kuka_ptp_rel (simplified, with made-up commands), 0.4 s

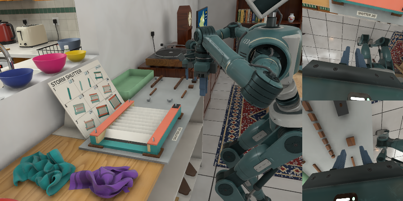R joints 97 64 -108 105 -90 78 -49, 439 -323 84, 0 1 -100, -100 0 0, 42. L joints 104 90 -75 138 -67 109 -133, 255 330 253, 0 0 -100, -8 -100 0, 18. Torso joints 309. Base. Camera 107 1259 616, 33 -86 -39, -94 -34 -5

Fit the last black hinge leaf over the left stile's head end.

R: PTP_REL {A1 -1.65, A2 7.46, A3 1.20, A4 -9.31, A5 0.72, A6 0.17, A7 -16.64}
